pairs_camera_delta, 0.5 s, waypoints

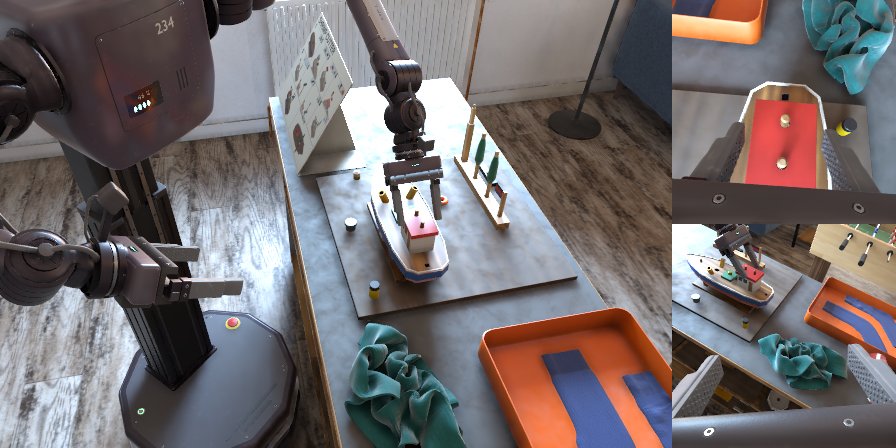R -165 59 723, 74 6 67, 63 30 -72, 110. L 171 -14 1134, 15 99 7, -98 16 -15, 68. Base. Camera 945, -1 -72 -69

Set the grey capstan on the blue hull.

R: position x=+0 y=+0 z=+0 | L: position x=-3 y=-21 z=-9 rotation rx=+0.1 ry=-0.2 rz=-0.1 | base forward=+0 left=+0 turn_left=+0.0
